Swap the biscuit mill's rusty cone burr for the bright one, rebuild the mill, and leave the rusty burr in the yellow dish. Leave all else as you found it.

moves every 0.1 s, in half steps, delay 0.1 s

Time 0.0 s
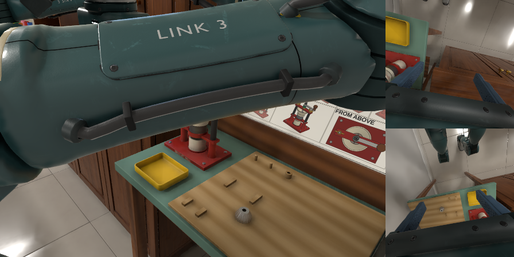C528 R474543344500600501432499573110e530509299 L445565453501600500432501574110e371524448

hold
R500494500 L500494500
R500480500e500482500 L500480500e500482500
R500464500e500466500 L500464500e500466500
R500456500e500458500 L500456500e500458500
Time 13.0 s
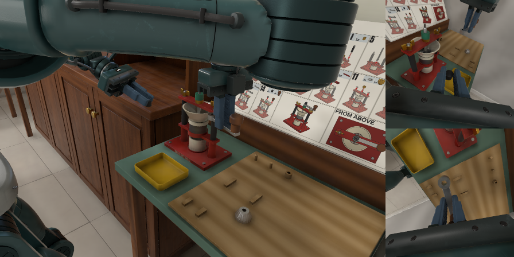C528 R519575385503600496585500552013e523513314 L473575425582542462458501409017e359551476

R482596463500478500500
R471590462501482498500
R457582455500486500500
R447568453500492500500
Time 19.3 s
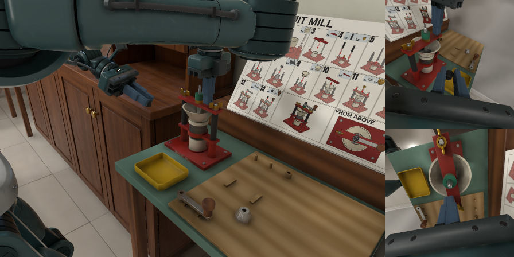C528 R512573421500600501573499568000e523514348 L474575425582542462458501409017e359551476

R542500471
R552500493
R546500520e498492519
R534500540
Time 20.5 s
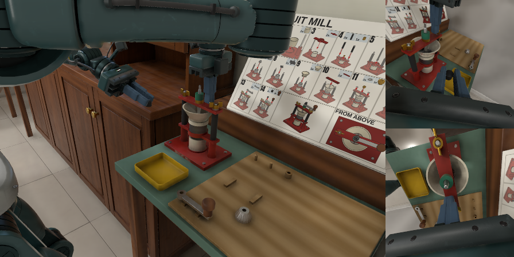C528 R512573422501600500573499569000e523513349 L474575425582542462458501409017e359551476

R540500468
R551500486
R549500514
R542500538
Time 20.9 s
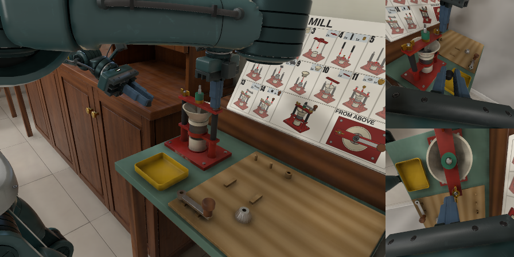C528 R517573415499600500573500569000e524513341 L473575425583542462458501409017e359551476

R513500548
R486498549
R464498534
R450498516
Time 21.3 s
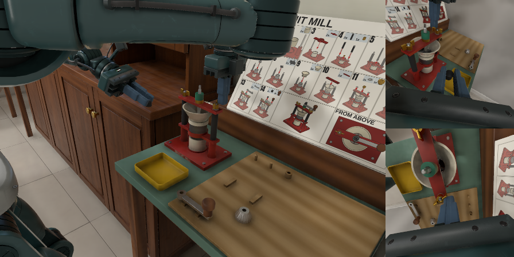C528 R522573422500600500573500568000e522514350 L474575425582542462458501409017e359551476

R452500489
R463500465
R486500454
R511500452
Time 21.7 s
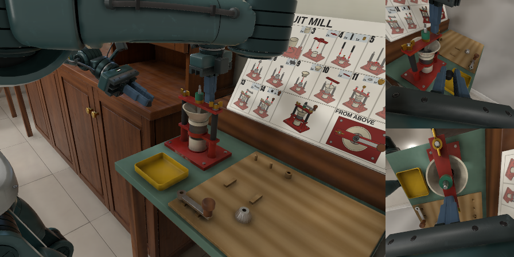C528 R513572424501600500573499568000e523514349 L474575425582542462458501409017e359551476

R537500464
R551500482
R551500509
R544500534
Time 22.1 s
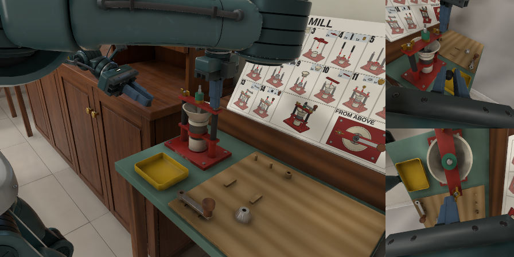C528 R517572415499600500573500569000e524514341 L473575425583542462458501409017e359551476

R517500548e492492549
R492498549
R466498539
R453500520
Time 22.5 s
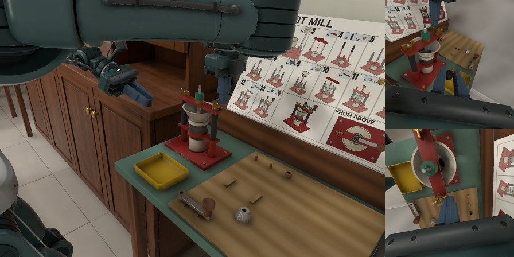C528 R521572423500600500573500568000e522513349 L474575425582542462458501409017e359550476

R452500493
R462500469
R480500453
R506500450
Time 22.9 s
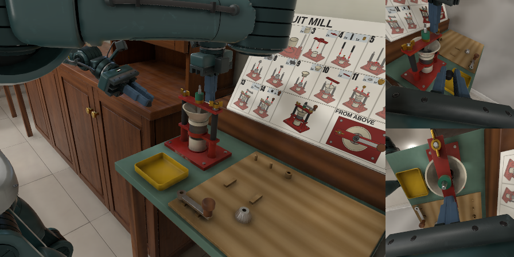C528 R512572423501600500573499568000e522513349 L474575425582542462458501409017e359550476

R531500462
R548500478
R551500504
R548500529
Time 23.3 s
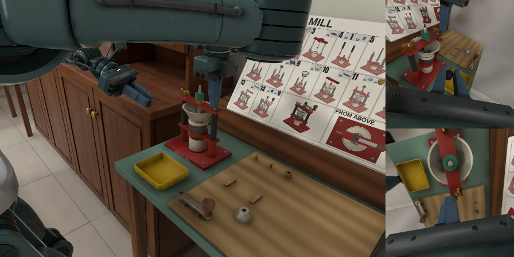C528 R516572415500600501573500569000e524513341 L473575425582542462458501409017e359550476

R522500548
R496500551
R470498539
R454498523
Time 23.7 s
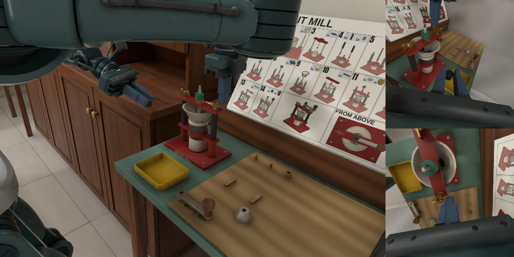C528 R522572423500600500573500568000e522513349 L474575425582542462458501409017e359550476

R451498497
R460500472
R480500458
R504500453
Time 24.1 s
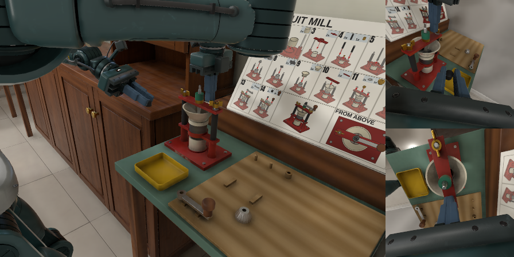C528 R512572423500600500573499568000e522513349 L473575425582542462458501409017e359550476

R527500462
R541500473
R538502480
R527504484
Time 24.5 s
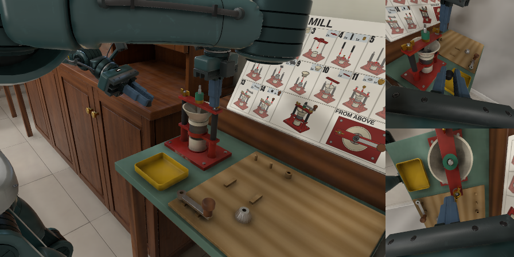C528 R517572415500600500573499568000e524513341 L474575425582542462458501409017e359550476

R521504497
R520506509
R513504510
hold
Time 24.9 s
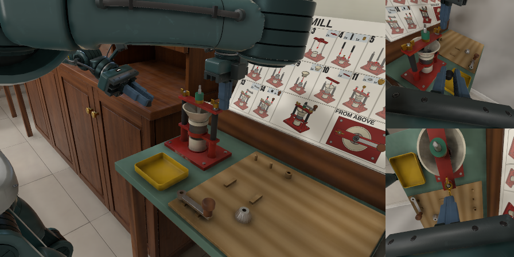C528 R522573414500600500573500568000e524514340 L474575425582542462458501409017e359550476

hold
hold
hold
hold
R500500500500500500530
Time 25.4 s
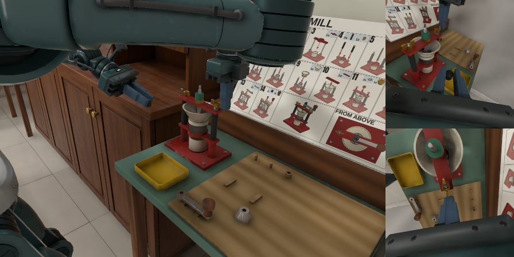C528 R523573414500600500573500568000e524514340 L474575425582542462458501409017e359550476

hold
hold
hold
hold
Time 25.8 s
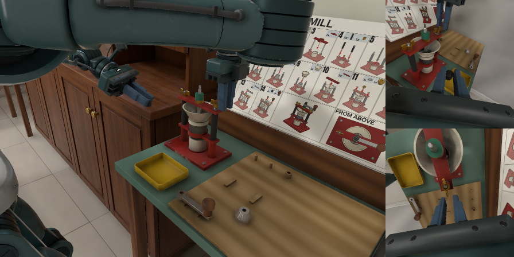C528 R523573414500600500573500568020e524514340 L474575425582542462458501409017e359550476

hold
hold
hold
R492502507
R482504520
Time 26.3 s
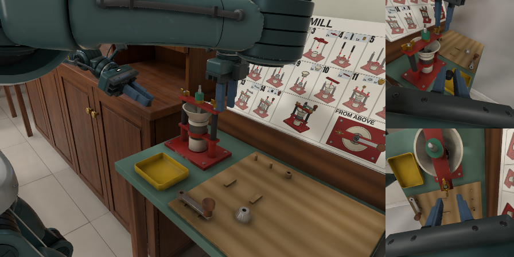C528 R523573415500600500573500568030e524514340 L474575425582542462458501409017e359550476

R475504526
R475504526
R480502519e497496521
R491502509e498496513
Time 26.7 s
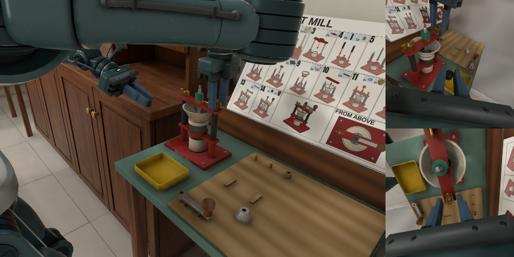C528 R517574420500600500573500568030e523514345 L474575425582542462458501409017e359550476

Re500496500
hold
R500500500500500500470
R500500500
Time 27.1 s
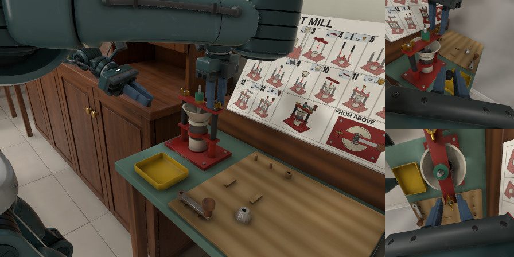C528 R517574420500600500573500568030e523513347 L474575425582542462458501409017e359550476

hold
hold
hold
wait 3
R500482500
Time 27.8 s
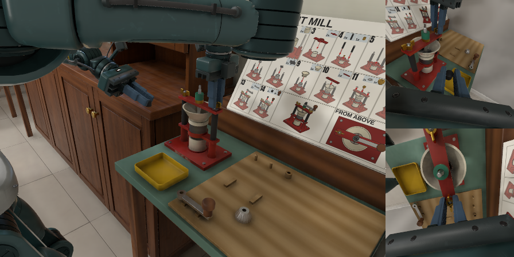C528 R517574420500600500573500568015e523514347 L474575425582542462458501409017e359550476

R503464499
R514460489
R531468477
R554488461
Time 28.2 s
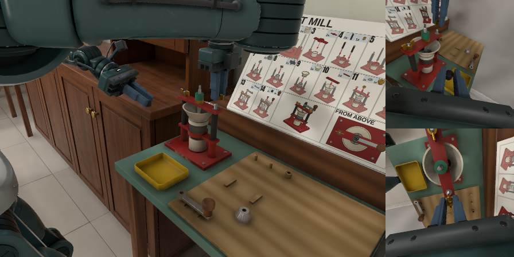C528 R518568420500600500573499568015e523511345 L473575425582542462458501409017e359550476

R573508448
R582518439
R582522439
R577534444498502499500
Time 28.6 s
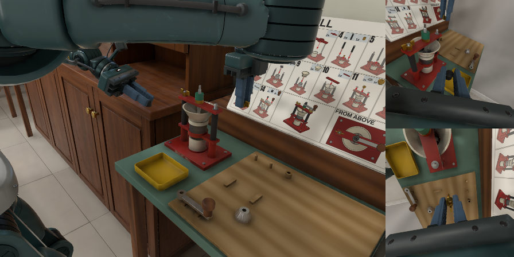C528 R535569408500600501573499568015e524511335 L474575425582542462458501409017e359550476

R569550448
R552572460
R535590472
R518600486500498500500
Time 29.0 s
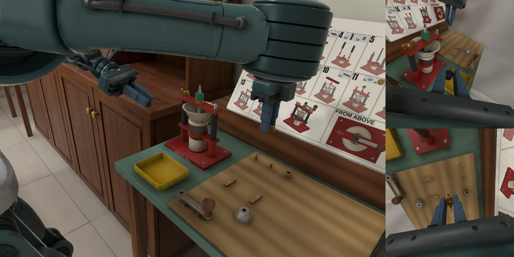C528 R548582398500600500574500568015e524515328 L474575425582542462458501409017e359550476

R504602495
R500600500
R500590500
R498570499
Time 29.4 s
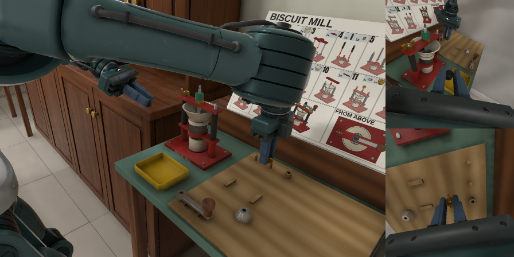C528 R550601397500600500573500568015e523524331 L474575425582542462458501409017e359550476

R498548499e498516514
R500532500
R500520500
R500512500
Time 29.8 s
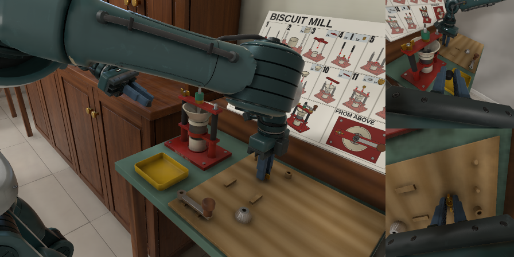C528 R550613397500600500573500568015e522529334 L474575425582542462458501409017e359551476

R500504500
hold
hold
R500502500500500500515
hold
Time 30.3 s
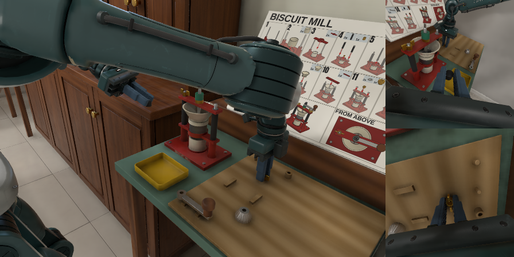C528 R550614397500600500573500568015e522529335 L474575425582542462458501409017e359551476

hold
hold
R500488500
R500470500
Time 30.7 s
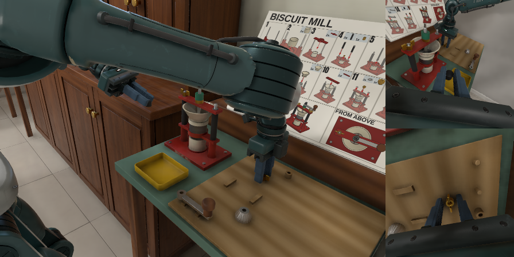C528 R550615397500600500573500568030e522530335 L474575425582542462458501409017e359551476

R498446504
R493422510
R486406520500500500470
R481404531
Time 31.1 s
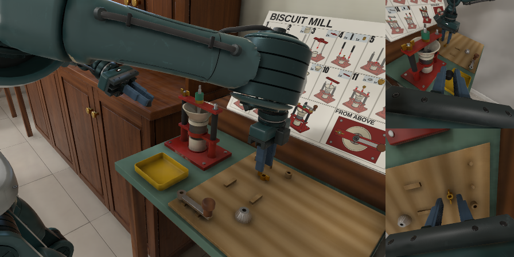C528 R549606397500600500573500568030e523525332 L474575425582542462458501409017e359551476

R476404537
R473404538
R470408541
R465412546
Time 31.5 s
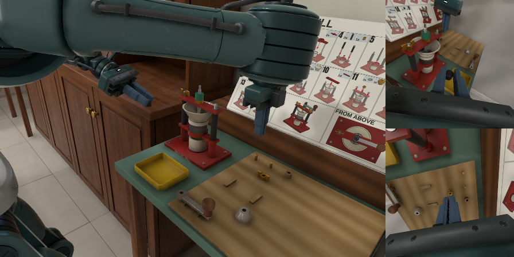C528 R545585404501600500573499568002e524517334 L474575425582542462458501409017e359551476

R457422553
R449434562e496468551
R441450569500500500500
R436466576
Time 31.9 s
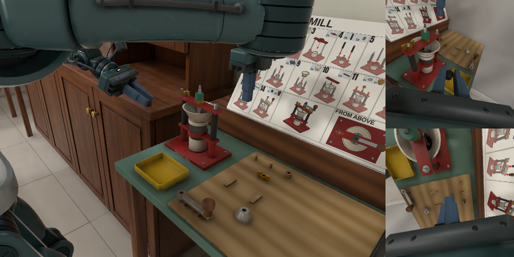C528 R536567414500600500573500568000e524510342 L474575425582542462458501409017e359551476

R430482578
R428492577
R425500575
R423508570503500499500
